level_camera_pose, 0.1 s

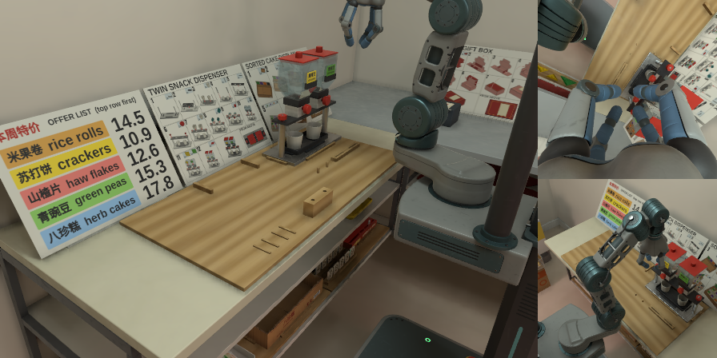R 254 211 1293, -10 99 4, -66 -9 75, 35, tips 0 -27 158, 27 0 157, 0 27 157, -27 0 157. Base. Camera 607, 1 45 89, 100 -2 0
R563553573490599504434491575035t500500500i500500500m500500500r500500500 B500500500

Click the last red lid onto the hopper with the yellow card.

R567553571494600501434496575035m500501500
